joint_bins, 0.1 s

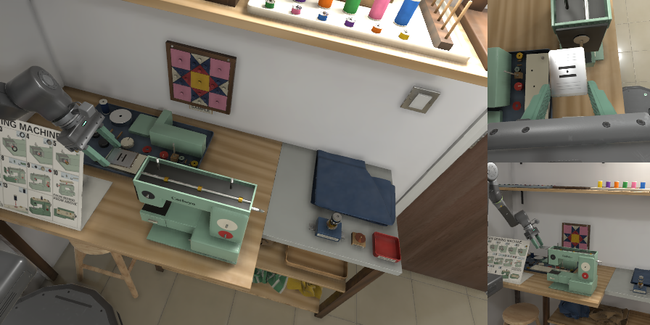R joints 10 26 114 -51 41 -60, 440 -226 249, 7 -53 -84, -100 -2 -7, 55. Torso joints 525. Base. Camera -12 -621 892, 64 5 -77, 22 -97 12

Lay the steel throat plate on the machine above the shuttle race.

131 130 132 122 124 135 104 128 128 128 128
